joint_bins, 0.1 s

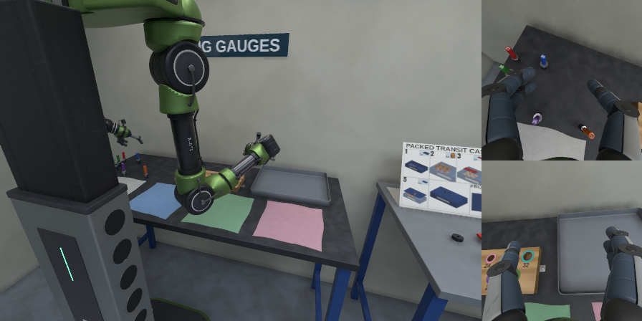R joints 35 -4 116 65 -90 45, 555 -343 183, 86 1 -51, 2 -100 0, 126, tips 0 -75 146, 12 74 147, -12 74 147. L joints 38 6 109 58 -92 65, 572 422 171, 70 10 -71, 22 -97 9, 80, tips 0 49 146, 12 -48 147, -12 -48 147. Torso joints 696. Base. Camera -465 -545 577, 89 26 -38, 28 -96 1

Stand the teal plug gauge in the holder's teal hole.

131 127 128 130 126 125 255 128 128 128 128 128 128 128 128 128 129 130 127 123 129 140 123 128 125 128 128 130 128 128 130 128 128 128 128 128
